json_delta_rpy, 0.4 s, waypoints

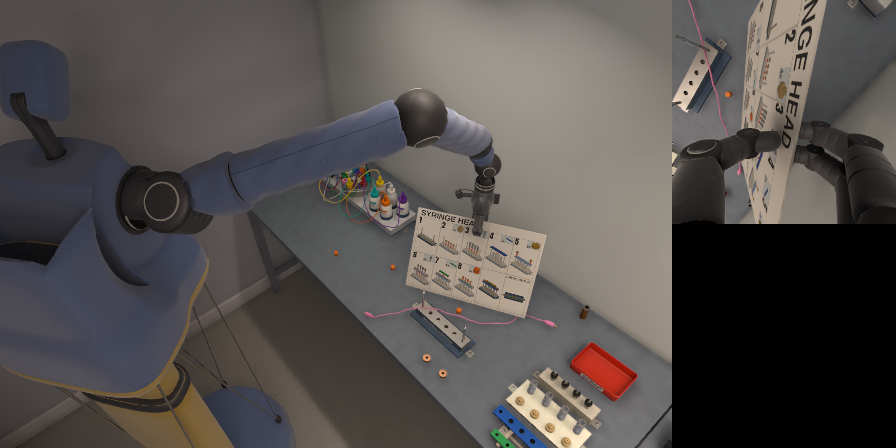R 577 -932 241, -1 0 -100, 100 -9 -1, 4, tips 0 -15 158, 15 12 161, -15 10 160. Base. Camera -585 -845 1402, 67 24 -70, 23 -97 -10

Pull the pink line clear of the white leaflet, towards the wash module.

{"arm": {"position": {"x": 0.7, "y": 18.3, "z": -0.2}, "rotation": {"roll": 0.1, "pitch": -0.4, "yaw": 6.7}, "grip": 0.00, "thumb": {"thumb_x": 0.0, "thumb_y": 9.2, "thumb_z": -5.0}, "index": {"index_x": 0.0, "index_y": -10.3, "index_z": -5.6}, "middle": {"middle_x": 0.0, "middle_y": -7.8, "middle_z": -4.4}}, "base": {"forward": -0.3, "left": -0.4, "turn_left": 0.0}}
